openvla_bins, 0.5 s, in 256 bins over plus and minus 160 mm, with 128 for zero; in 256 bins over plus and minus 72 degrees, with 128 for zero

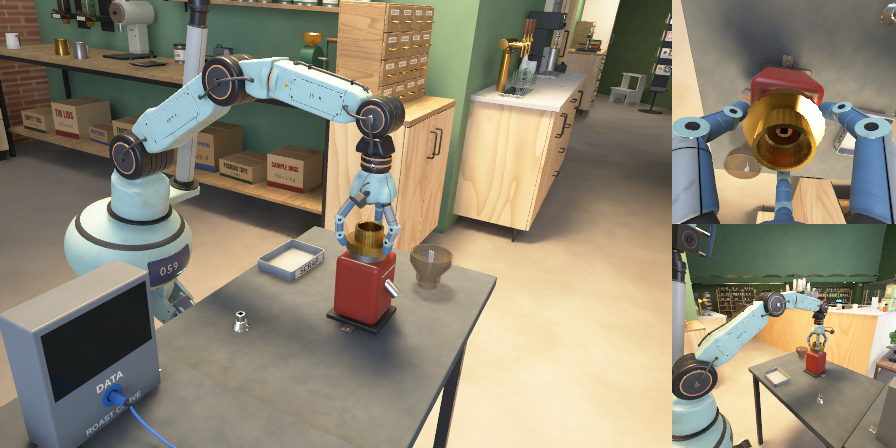R 67 30 1034, -6 91 40, -64 -35 69, 85, tips 0 -51 147, 43 26 147, -44 24 146. Base. Camera 626, 5 -91 -40

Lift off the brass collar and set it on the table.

128 124 126 128 126 127 126 128 128 128 128 128 128 128 128 128 128 128 128
